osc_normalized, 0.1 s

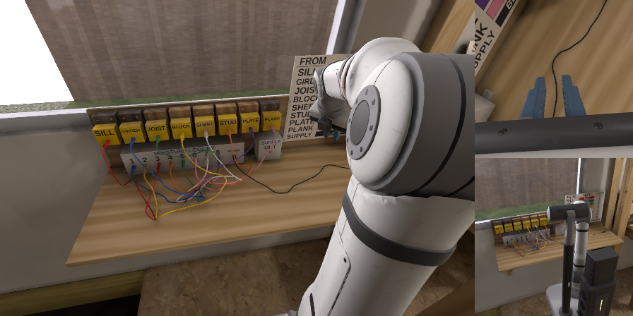R 524 -241 164, 29 -41 -87, -82 -57 0, 20. Base. Head -9 38. Camera 9 137 512, 78 -12 -61, -15 -99 0

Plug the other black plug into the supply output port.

[-0.002, -0.162, -0.038, -0.004, 0.002, -0.080, 0.64, 0.000, 0.000, 0.000, 0.000, 0.000]
